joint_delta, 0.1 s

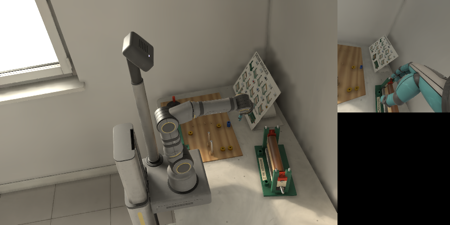R joints -10 -14 -6 111 33 62 -41, 387 125 1141, -15 18 -97, 77 63 0, 49, tips 13 8 105, 17 70 106, 3 70 105. Torso joints 541. Base. Camera 15 -1019 2283, 2 74 -67, 98 -13 -12

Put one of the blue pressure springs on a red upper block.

R444497489543546583297500t500500500i500500500 B500500500
